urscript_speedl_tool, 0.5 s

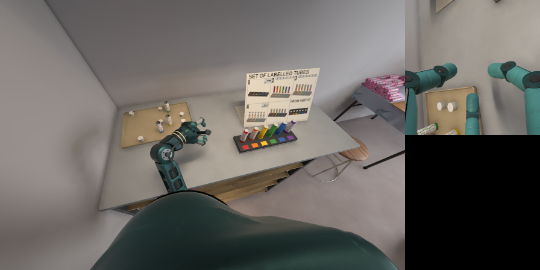R -7 512 400, 44 67 59, -40 74 -54, 47, tips 0 -32 152, 27 16 152, -27 16 153. Base. Head -18 53. Camera 641, 0 80 60, 100 0 0

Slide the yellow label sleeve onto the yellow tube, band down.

speedl(in_tool([-0.229, -0.007, 0.003, -0.04, -0.21, -0.19]), a=5)
rq_move(175)
set_thumb([0.000, 0.000, 0.000])
set_index([0.000, 0.000, 0.000])
set_middle([0.000, 0.000, 0.000])
set_base([0.000, 0.000, 0.000])
set_head([0.00, 0.00])
